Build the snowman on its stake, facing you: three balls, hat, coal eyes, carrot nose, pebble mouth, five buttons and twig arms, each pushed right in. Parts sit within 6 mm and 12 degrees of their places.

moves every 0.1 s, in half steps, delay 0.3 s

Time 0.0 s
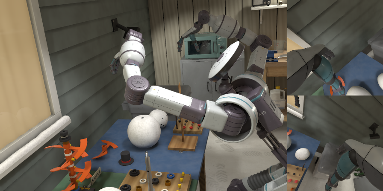C519 R571604793500600500413500549119t521486652i530630654m506630655e693605769 L455616720500600500588500452119t522514652i530370654m506370654e478613604

hold
R500498500 L500496500
R501490499e501490499 L501488499e497508509
R501478499e503478497 L501478499e496508516
R501466499e504466496 L501468499e498502517
R501460499e505458494 L501460499e502490518
R503454500e504450493 L503452500e505482518
R503446500e504444490 L501444501e506474520
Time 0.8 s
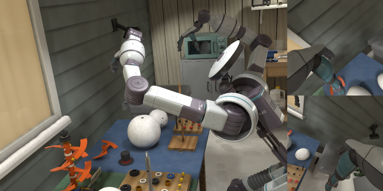C519 R571601793500600500413500549119t521486652i530630654m506630655e693601769 L455613720500600500588500452119t522514652i530370654m506370654e478613606

R500446500501500501500e503446491 L500446500e506472517
R499452499e504450493 L500454500e506472511
R500458500e504454496 L500458500e506472508
R500452500e503450494 L500452500500500503500e507468510
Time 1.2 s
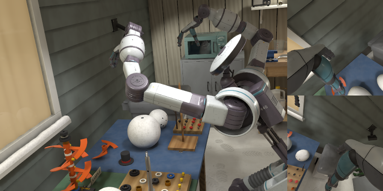C519 R572590793500600500413500548119t521486652i530630654m506630655e694590767 L455602720500600500587500452119t522514652i530370654m506370654e479609610

R501454501e503450494 L500454500e506468508
R500454500e503450494 L500454500e506466508
R501454499e503450494 L500454500e506464508
R500454500e503450494 L501452501e507462507
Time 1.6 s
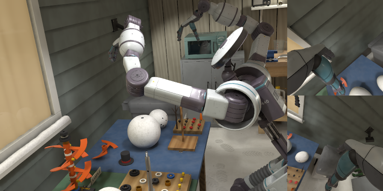C519 R572581793499600501413499549119t521486652i530630654m506630655e694580766 L455592720500600500588500452119t522514652i530370654m506370654e480602612

R500454500e503450494 L500452500e507464507
R500454500e504452496 L500454500e507464507
R501452499e505450494 L501452499e509462505
R501454499e507450493 L501456499e507462504
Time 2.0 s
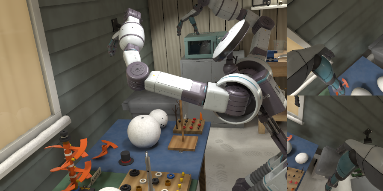C519 R572571793499600501413499549119t521486652i530630654m506630655e695570764 L455583720499600500587501452119t522514652i530370654m506370654e482595614

R501454499e507448493 L503452500e509460505
R501454499e507448493 L503452500e511460505
R501452501e507448493 L500450500e511460505
R501454501e507448493 L500454500e510462504
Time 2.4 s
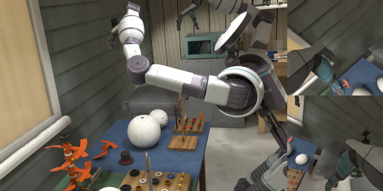C519 R572562792499600501413499548119t521486652i530630654m506630655e695559763 L456573719499600500587501452119t522514652i530370654m506370654e484587615

R500456500500500503500e510448493 L500456500501500501500e511462503
R501456499e511444491 L501454499e514460502
R501456499e508442491 L501456499e516460504
R501454499e505440491 L501454501e520458505
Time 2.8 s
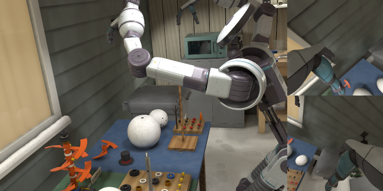C519 R573552792499600500413499548119t521486652i530630654m506630655e697548762 L456564719499600500587501452119t522514652i530370654m506370654e486578616

R500458500e504440490 L499460501e521462506
R497464503500500500500e504440490 L496466502e523466508
R494472503e505442491 L496476502499500499500e523472505
R494484503499500499500e503454494 L494488503e521482506
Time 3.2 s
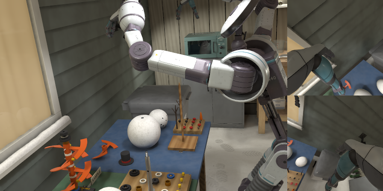C519 R573543792498600500413498548119t521486652i530630654m506630655e698536760 L456554719499600501587501452119t522514652i530370654m506370654e490570617

R494496503 L494502503499500499500e513500510
R494508503500500497500 L494512503e505514510
L497508503
R499494501
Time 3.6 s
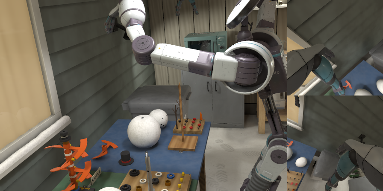C519 R572538793499600500413499548119t521486652i530630654m506630655e698527758 L455550720500600500587500451119t522514652i530370654m506370654e494567618

hold
hold
hold
L500496500 B497502507
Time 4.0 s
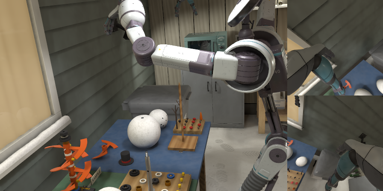C519 R571540793500600500413500548119t521486652i530630654m506630655e698526758 L454552720500600500587500452119t522514652i530370654m506370654e494568619

B492506521
B485511538
B478515552
B473518564
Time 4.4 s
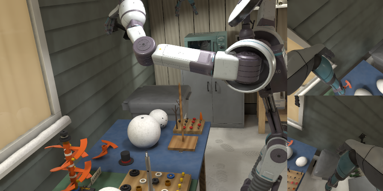C519 R570540792500600500412500547119t521486652i530630654m506630655e695526758 L454552718500600499588500452119t522514652i530370654m506370654e495568615

B469521572
B468522576
B468521575
B470519571
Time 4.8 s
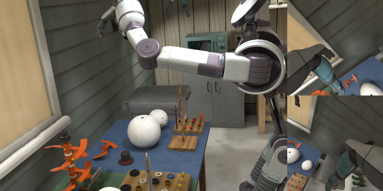C519 R548539770500600500406500534119t521486652i530630654m506630655e676526756 L445552679500600499594500466119t522514652i530370654m506370654e503568581

B474517563
B479514551
B485510536
R500502506499500501500 B492505519
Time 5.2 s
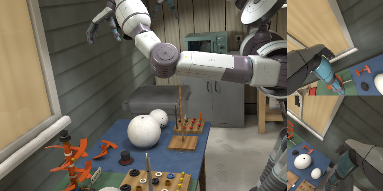C519 R526539735500600500401500514119t521486652i530630654m506630655e655526748 L444552625500600500599500486119t522514652i530370654m506370654e520568542

hold
L496502513499500499500
hold
hold
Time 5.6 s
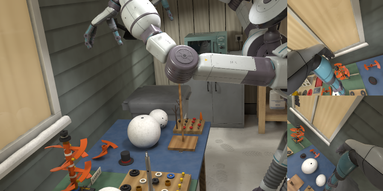C519 R520538718500600501400500505119t521486652i530630654m506630655e648526745 L448551601500600501600500495119t521514652i530370654m506370654e528568530

hold
hold
hold
hold
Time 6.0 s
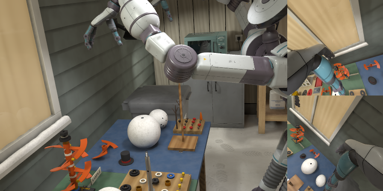C519 R519540721500600500400500505119t521486652i530630654m506630655e649527745 L447552604501600500600499495119t522514652i530370654m506370654e527568531

hold
hold
R500500500 L500500500
R503500500500502500500
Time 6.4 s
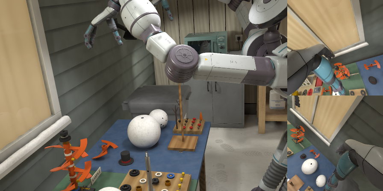C519 R520539720500600500400500505119t521486652i530630654m506630655e649527745 L447551603500600500600500495119t522514652i530370654m506370654e527568530

R506508508500504500500
R508520521497508500500
R510532537496514499500
R511544546494518497500
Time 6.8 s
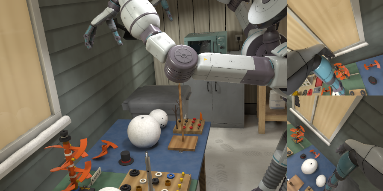C519 R520540721500600500400500506119t521486652i530630654m506630655e649527746 L447551603500600500600500495119t522514652i530370654m506370654e527568530

R514554552493522499500
R516564553493526499500e516562532
R516572553493528499500
R514582552491530497500
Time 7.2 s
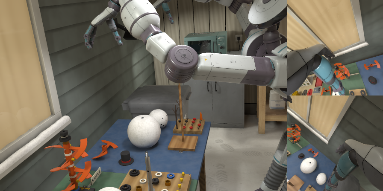C519 R522547728501600497401501515119t521486652i530630654m506630655e652534750 L447552603500600500600500495119t522514652i530370654m506370654e527568530

R510590548490530499500
R504598540490530499500e504592531
R498602528492532500500
R492604517490532502500
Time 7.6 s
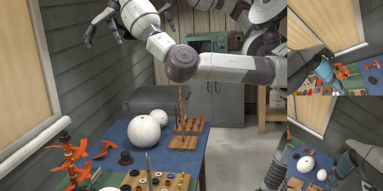C519 R525562738500599490406503535119t521486652i530630654m506630655e655550756 L447551603500600500600500495119t522514652i530370654m506370654e527568530

R486600503492530503500
R479596491492526503500e476596516
R472590477492524506500e465596511
R466584466490524507500e459594505
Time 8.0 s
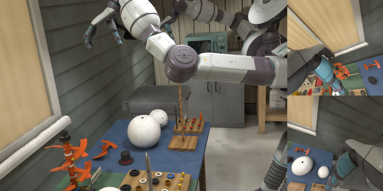C519 R524582743495598483416506554119t521486652i530630654m506630655e654570762 L447551603500600500600500495119t522514652i530370654m506370654e527568530

R462574456493522510500e458584501
R460570449495518509500e452584499
R459548442495516511500e447574494
R462534442495514511500e452564493
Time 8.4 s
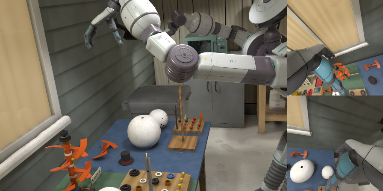C519 R517599738487597478427506568119t521486652i530630654m506630655e647589763 L447551603500600500600500495119t522514652i530370654m506370654e527568530

R467536439493512510500e452558490
R467524444495508511500e457548490
R470514450496506510500e460538490
R478516457496506507500e467532491
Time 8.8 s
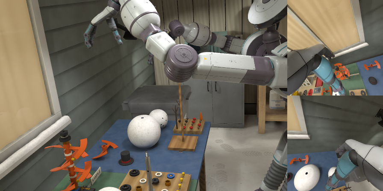C519 R509610726478594476434504575119t521486652i530630654m506630655e637602762 L447552603501600500600499495119t522514652i530370654m506370654e527568530

R482506467497504506500e474520492
R488500478499502504500
R497504489500502503500
hold
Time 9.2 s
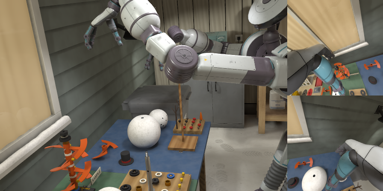C519 R503613717470592474438502578119t521486652i530630654m506630655e629609760 L447552603501600500600499495119t522514652i530370654m506370654e527568530

R500500500
hold
hold
R500512500t500501500i500499500m500499500 L502522524504508498500t500499500i500501500m500501500e498504493
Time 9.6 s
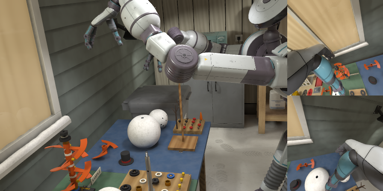C519 R502613714468591474439501579119t521486652i530630654m506630655e628610760 L447551603500600500600500495119t522514652i530370654m506370654e527568530

R500526500t500504501i500496501m500495500 L503546549508516497500t500496501i500504501m500505500e500506486
R500542500499498499500t500508501i500493501m500492500 L505568571511522494500t500492501i500507501m500508500e499506480
R500546500t500508501i500493501m500489500 L505570579514524494500t500492501i500507501m500511500e498514487
R500554500t500507500i500494500m500495500 L507578583515524492500t500493500i500505500m500505500e493538504
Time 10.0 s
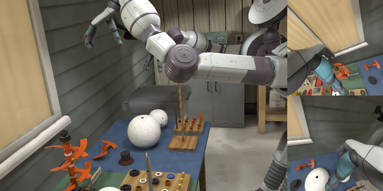C519 R502614714469591474439501579119t521487652i530629654m506630654e629610760 L448554606501600502600499492119t522513652i530371654m506370654e527569529

R499554499t500504500i500496500m500496500 L508580585515524492500i500504500m500504500e491558521
R499556499t500506501 L507576586517526494500t500494501e491562530
R499558499t500501500 L507578586517526494500t500499500i500501500
R500558500m500499500 L505580585517526494500i500501500
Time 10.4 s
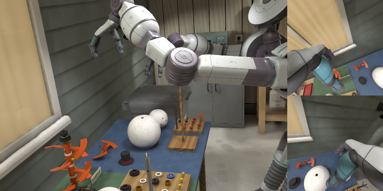C519 R502624714469591474438502578103t522496653i530620655m506620654e633610761 L449569622506599509597496476103t522504653i530380655m506380654e526575530

R500558500 L507580583515526492500
R500556500 L505578582515524492500
R500556500 L507580583514524494500
R500556500 L505586579514524494500
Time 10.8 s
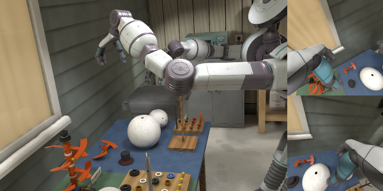C519 R502636714469591474438502578100t522499653i530619655m506619654e636610761 L451584639513597518591495458100t522502653i530382655m506381654e525587538

R500558500 L505588573514522494500e505556541
R500558500 L505592565513518495500e507556534
R500558497 L505598559511516497500e508558532
R500556497 L504604548508514497500
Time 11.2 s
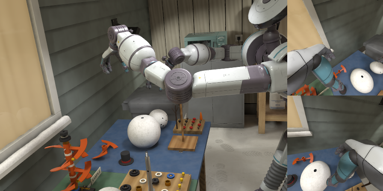C519 R501647714469591474438502578100t522498653i530619655m506618654e637612761 L452601656522595524582495443100t522502653i530382655m506381654e526598547

R500556497 L504608540508512497500
R500556500 L502612530507508498500e512552508
R500558500 L502614521504506498500e508542497
R500556500 L500612511e510544493
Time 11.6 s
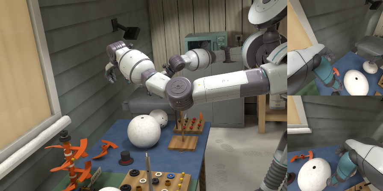C519 R501659714469591474438502579100t522498653i530619655m506618654e638615760 L454621668528592527575497434100t522502653i530382655m506381654e528610554

R501558499 L502616504e513558495
R499556499 L500616503e517560497
R500556497 L501614501e518556501
R500558497 L501618501e518556504
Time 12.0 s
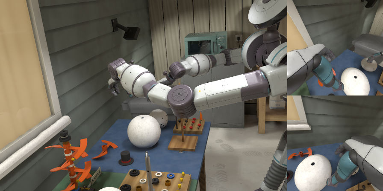C519 R501671714469591474438502578100t522498653i530619655m506618654e639619759 L454644671529591528572498431100t522502653i530382655m506381654e530620553

R500554500 L501616501e517552505
R500552500 L501614501e514534502
R500544500 L501610501e510520501
R500532500 L501586501e504508501
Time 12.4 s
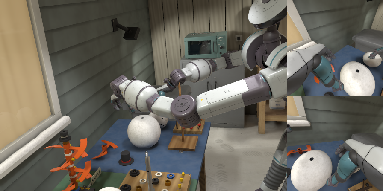C519 R501682713469591474438502578100t522498653i530619655m506618654e639625758 L454667672529591528572498431100t522502653i530382655m506381654e533631554

R500526500 L503566500e504510504
R500514500 L500538500e503504503
R500506500 L500522500e501498501
R501506499 L500514500e499496499
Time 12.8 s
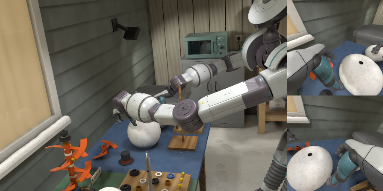C519 R501690713469591474438502578100t522498653i530619655m506618654e639629756 L455688672530591528572498431100t522502653i530382655m506381654e535634555

L500506500e496492496
L500502500
hold
hold
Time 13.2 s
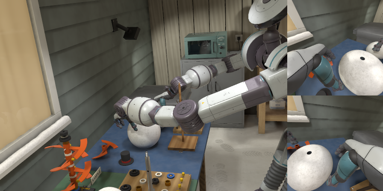C519 R501692713469591474438502579100t522498653i530619655m506618654e639629756 L455692672529591528572498431100t522502653i530382655m506381654e535633555

hold
hold
R497528506e498508496 L502532504e502500507
R493560510500502503500e498526490 L504568507501500501500e503502517
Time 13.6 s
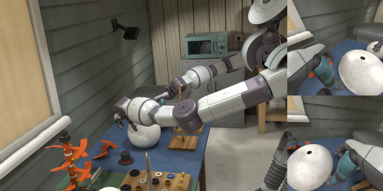C519 R501692713469591474438502579100t522498653i530619655m506618654e639629756 L455692672529591528572498431100t522502653i530382655m506381654e534633555

R492592512 L503600508e508508532
R492600509 L499604510e514516549
R492602500 L500600511e523526560
R488594492 L510594515
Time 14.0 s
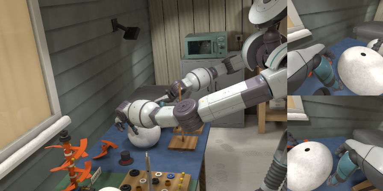C519 R500702715468591474439501579100t522498653i530619655m506618654e639634754 L456703673529591529572499431100t522502653i530382655m506381654e535634558

R483574486 L515572517
R483556484 L517556516
R485532483 L515532514
R488512489 L514514511
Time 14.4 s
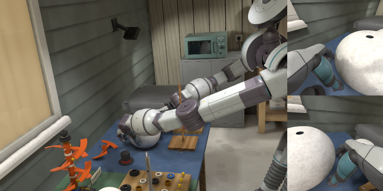C519 R497721714468591474439501579100t522498653i530619655m506618654e637646748 L457722676529591529572499431100t522502653i530382655m506381654e541640570

R490500490 L510500510
R491500492 L510500507
R491500489 L510502510
R488500489i501499500 L513500512
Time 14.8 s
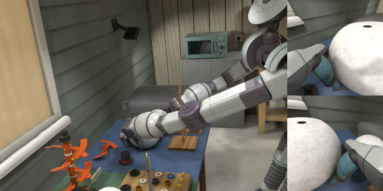C519 R494725711468591474439501579100t522498653i530619655m506618654e635651745 L460726678529591529572499431100t522502653i530382655m506381654e543642572

R485498486 L516500515
R485498483501498499500i502498500 L517500516i502502500
R482498481t503501501 L522500521t503499501i503503501
R481498479t505501501i503497501 L522500523t504498501i504505501
